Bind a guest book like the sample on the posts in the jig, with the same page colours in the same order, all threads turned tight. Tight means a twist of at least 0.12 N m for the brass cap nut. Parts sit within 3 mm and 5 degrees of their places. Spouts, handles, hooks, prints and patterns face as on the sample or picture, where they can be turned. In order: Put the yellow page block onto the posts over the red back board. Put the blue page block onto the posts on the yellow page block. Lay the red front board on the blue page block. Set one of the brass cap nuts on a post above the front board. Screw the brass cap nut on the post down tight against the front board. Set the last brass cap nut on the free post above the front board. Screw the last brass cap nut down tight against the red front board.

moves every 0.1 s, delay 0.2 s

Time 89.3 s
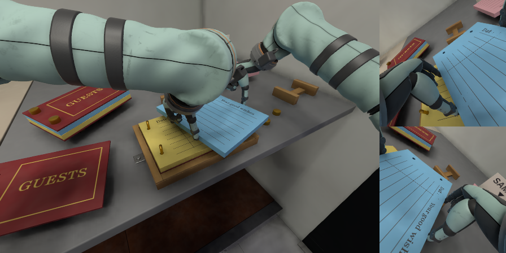C539 R525561350485598486434501575048t508499604i510581605m505536561e576540275 L494561321515598513569499428048t507502604i510420605m506464561e432507278 E506516

R500504498 L499504498
L499501498
R499498497m500500499
hold
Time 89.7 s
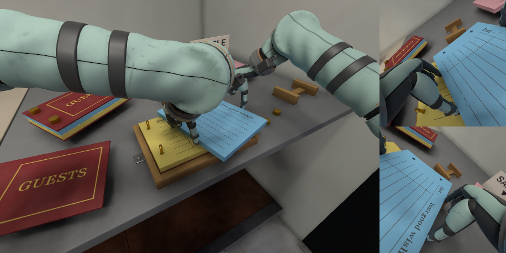C539 R525565350485598486433501575048t509498604i511581605m505536561e576542275 L493565321515598513569499428048t508502605i511420605m506464561e432508278 E506516

hold
R501497499 L498497497
R503497501t503500500i501500500m500500501 L496497495t503500500i501500500
R504497502t502497500i501502500 L494497494t503502500i501497500m500500501
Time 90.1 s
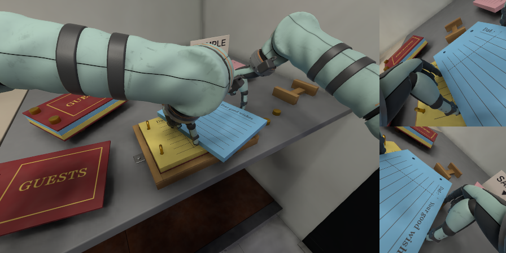C539 R525565350485598486433501575048t510498604i511581606m505536560e576543275 L493565320515598513569499428048t509502605i512420605m506464561e432508279 E506516

R504496503t501496500i500504500m500500502 L494496495t501504500i500495500
R503490501t500496500 L497490496
R502485498500502500500t500498500 L498484499500501500500
R507485492500510500500 L493485505500510499500
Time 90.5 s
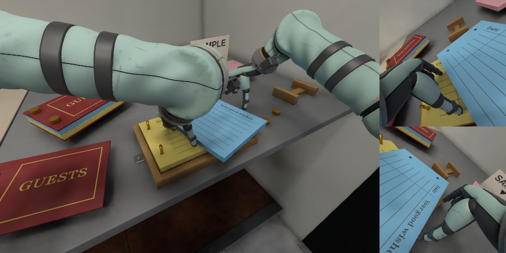C539 R527564352485598485433500574052t512496605i512584605m505536562e574542276 L491564319515598514569499428052t513505605i512416605m506464562e430507278 E506516

R513488486501519501500 L487489511499519498500
R517491480501527503500e548497481 L483492517499527497500
R518494474500531504500 L482494523500531496500
R515496470500532504500 L483496527501533496500
